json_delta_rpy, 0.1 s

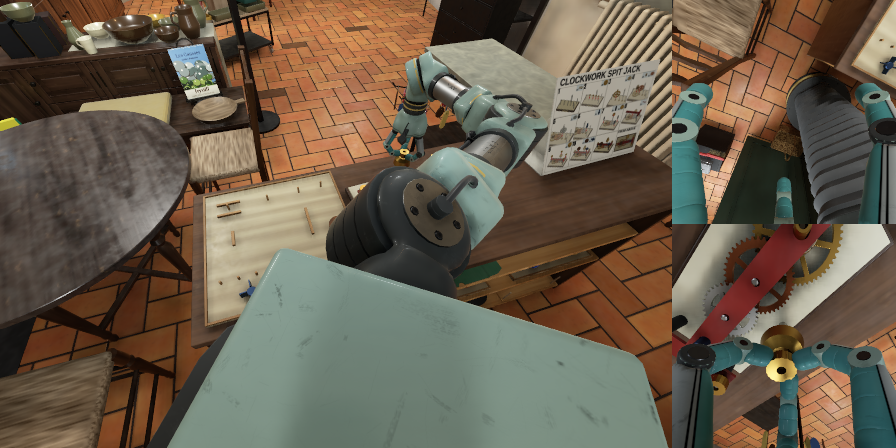R 72 -768 115, 0 0 -100, 82 -58 -1, 19, tips 0 -20 132, 13 10 131, -11 13 131. L 488 56 374, 0 0 -100, 0 -100 0, 142, tips 0 82 147, 71 -41 147, -71 -41 147. Base. Head -71 53. Camera 49 -73 654, 19 -57 -80, -95 -33 0

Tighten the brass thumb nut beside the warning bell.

{"right": {"grip": 0.03, "thumb": {"thumb_x": 0.0, "thumb_y": -5.5, "thumb_z": 3.8}, "index": {"index_x": 6.2, "index_y": 1.8, "index_z": 4.9}, "middle": {"middle_x": -2.3, "middle_y": 8.4, "middle_z": 5.6}}}
